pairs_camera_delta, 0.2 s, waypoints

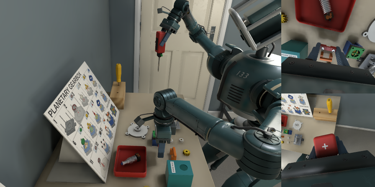R 100 -268 1085, -50 83 24, -35 -45 82, 42. L 72 202 757, -3 88 47, 2 -47 88, 47. Base. Camera 576, 3 -88 -47

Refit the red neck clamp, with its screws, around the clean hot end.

R: position x=+0 y=-1 z=+0 grip=-10 | L: position x=+4 y=-43 z=-3 rotation rx=-0.1 ry=+0.1 rz=-0.1 grip=-6
